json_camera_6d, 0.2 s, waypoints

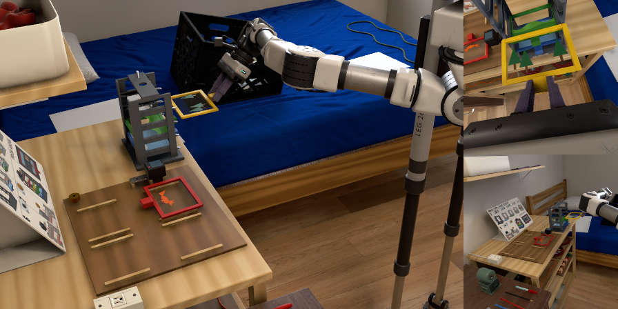R -50 -175 1719, -58 79 17, -37 -45 81, 23. Base. Camera 878, -5 -85 -52
{"arm": {"position": [-0.050, -0.175, 1.719], "rotation": [-0.720, -0.408, -0.562, -0.375, -0.453, 0.809], "gripper": 0.023}, "base": [0.000, 0.000, 0.000]}

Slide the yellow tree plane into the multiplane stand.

{"arm": {"position": [-0.062, -0.172, 1.716], "rotation": [-0.717, -0.404, -0.567, -0.383, -0.451, 0.806], "gripper": 0.000}, "base": [0.000, 0.000, 0.000]}
